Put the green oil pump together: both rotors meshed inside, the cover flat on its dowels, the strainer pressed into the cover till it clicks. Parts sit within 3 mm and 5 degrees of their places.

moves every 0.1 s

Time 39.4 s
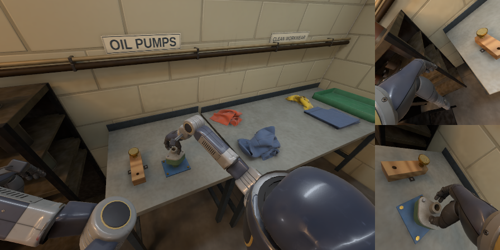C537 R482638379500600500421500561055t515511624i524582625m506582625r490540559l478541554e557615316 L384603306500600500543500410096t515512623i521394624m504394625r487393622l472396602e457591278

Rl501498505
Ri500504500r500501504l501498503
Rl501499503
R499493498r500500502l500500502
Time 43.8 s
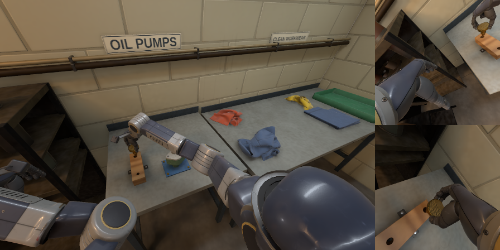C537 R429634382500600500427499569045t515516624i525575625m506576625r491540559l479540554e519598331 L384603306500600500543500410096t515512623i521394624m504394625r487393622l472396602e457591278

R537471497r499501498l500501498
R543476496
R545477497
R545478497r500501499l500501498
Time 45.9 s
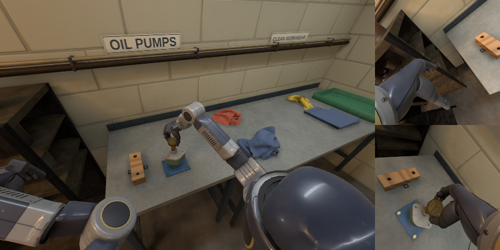C537 R481622379499600499427500568045t515516624i525575625m506576625r490542556l478541551e556610322 L384603306500600500543500410096t515512623i521394624m504394625r487393622l472396602e457591278

R500503498
R500502499
hold
hold
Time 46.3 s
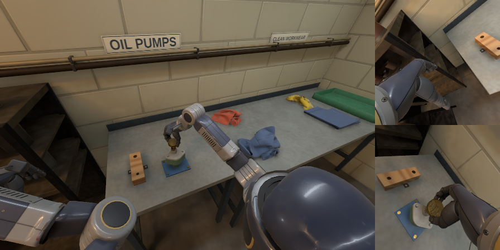C537 R482624379499600499427500568045t515516624i525575625m506576625r490542556l478541551e556610321 L384603306500600500543500410096t515512623i521394624m504394625r487393622l472396602e457591278

hold
R500502498
R500506498
R500508498
R500508499
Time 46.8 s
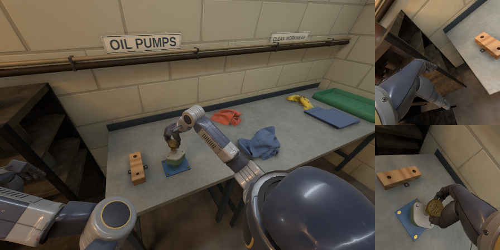C537 R482626379499600499427500568045t515516624i525575625m506576625r490542556l478541551e556612320 L384603306500600500543500410096t515512623i521394624m504394625r487393622l472396602e457591278

R500508499
R500511498
R500512499
R500510499i497479495r500501500
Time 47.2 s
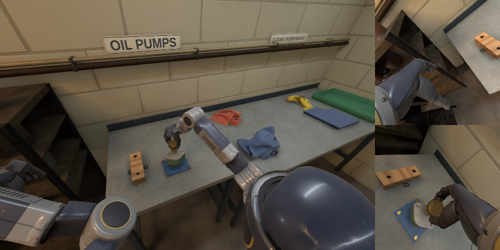C537 R481627380498600500427498569045t515515624i525575625m506575625r490542556l478541551e556613321 L384603306500600500543500410096t515512623i521394624m504394625r487393622l472396602e456591279

R500506499499500499500
R500502498e502498501
R500498498
R500495498
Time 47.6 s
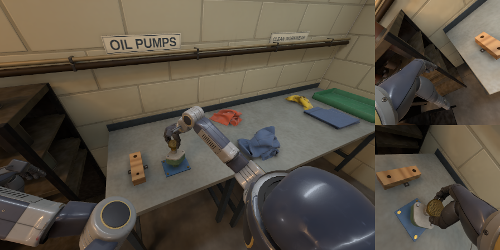C537 R482626379499600499427500569045t515515624i524575625m506575625r490543556l478541551e556611321 L384603306500600500543500410096t515512623i521394624m504394625r487393622l472396602e456591278

R500494498
R500495498
hold
hold
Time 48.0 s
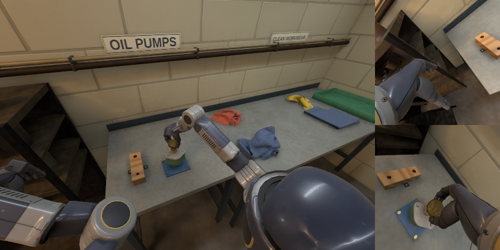C537 R482625379499600500427500569045t515515624i524575625m506575625r490543556l478541551e556611321 L384603306500600500543500410096t515512623i521394624m504394625r487393622l472396602e457591278

hold
R500500499
R500502499
R500502498
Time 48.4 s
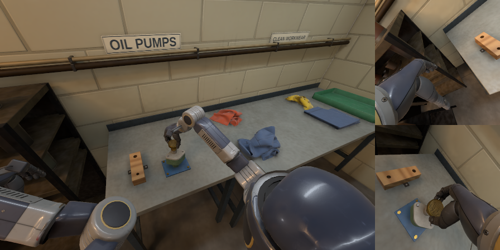C537 R482626379499600499427500569045t515515624i524575625m506575625r490543556l478541551e556611320 L384603306500600500543500410096t515512623i521394624m504394625r487393622l472396602e457591278

R500502498
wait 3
Rt501521496i499489498m500490497
Rt500501500i500500501m500499500
Rt500499500i500502500m500501500
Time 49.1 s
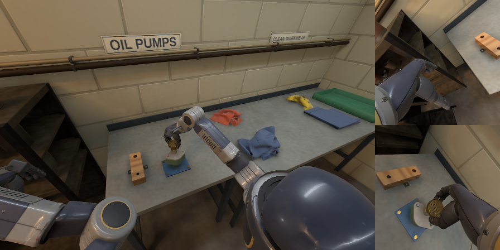C537 R482626379499600500427499569048t515514624i524576626m506576625r490543556l478541551e556612320 L384603306500600500543500410096t515512623i521394624m504394625r487393622l472396602e457591278

Rt500498500i500503500m500503500
Rt500497500i500503500m500503500
Rt500493500i500507500m500508500r500499502l500499501
Rt500488500i499513500m500514500r500500504l501498505
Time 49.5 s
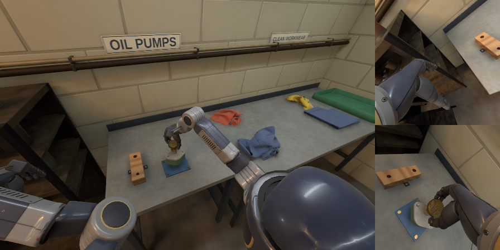C537 R482627379499600499427500569058t515509624i524582626m506582625r490543557l478541551e556612320 L384603306500600500543500410096t515512623i521394624m504394625r487393622l472396602e457591278

Rt500491500i499510500m500510500r500499505l500499504
Rt500496500r500499503l500499503
Rr500497504l500499504
R500492499t500501500l501499504
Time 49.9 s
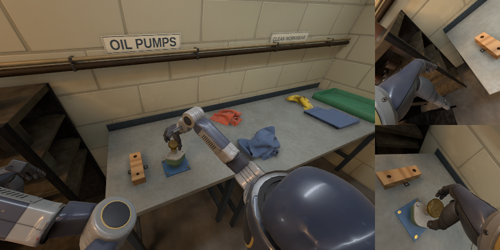C537 R482627379499600499427500569073t515502624i524590626m506590625r490540562l478539557e556612320 L384603306500600500543500410096t515512623i521394624m504394625r487393622l472396602e457591278

R500481499r500498503l501500504
R507471499r500500502
R520466501
R534471502r500501501
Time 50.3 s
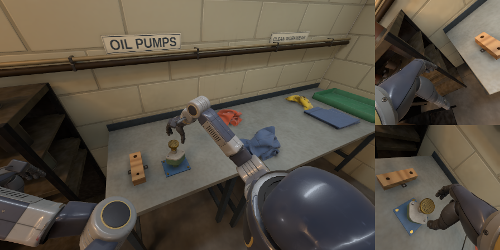C537 R488614380499600500427499569072t515503624i524590626m506590625r490540565l479539559e558607323 L384603306500600500543500410096t515512623i521394624m504394625r487393622l472396602e457591278

R543481503r500501501e522493496
R542488503e522495494
R532492502
R518495501
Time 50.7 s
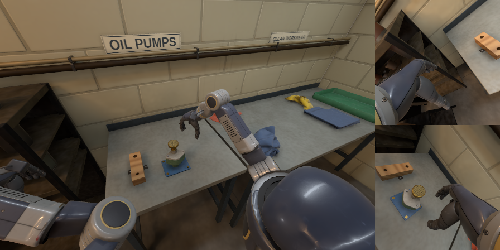C537 R503609381499600500427499569072t515503624i524590626m506590625r490541566l479539560e566605321 L384602306500600500543500410096t515512623i521394624m504394625r487393622l472396602e456591278

R507498500
hold
hold
hold
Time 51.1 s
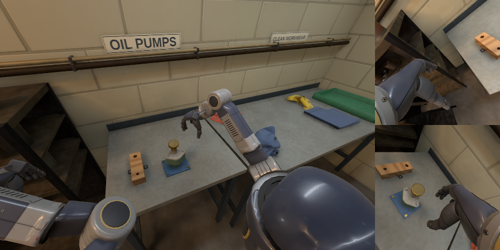C537 R505609381499600499427500569072t515503624i524590626m506590625r490541566l479539560e567605320 L384603306500600500543500410096t515512623i521394624m504394625r487393622l472396602e456591278

hold
hold
hold
hold
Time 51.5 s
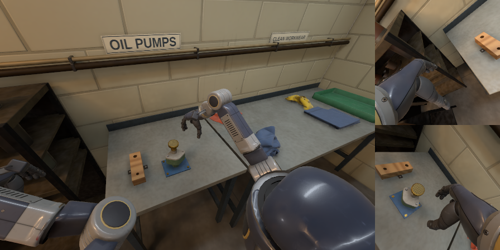C537 R505609381499600499427500569072t515503624i524590626m506590625r490541566l479539560e567605321 L384603306500600500543500410096t515512623i521394624m504394625r487393622l472396602e456591278

hold
hold
hold
hold
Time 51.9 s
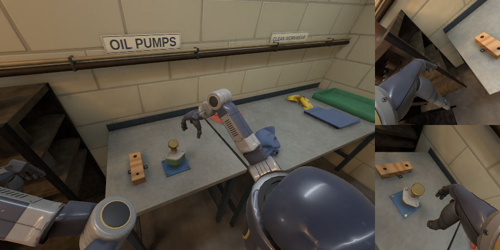C537 R504609381499600499427500569072t515503624i524590626m506590625r490541566l479539560e567605321 L384603306500600500543500410096t515512623i521394624m504394625r487393622l472396602e456591278

done
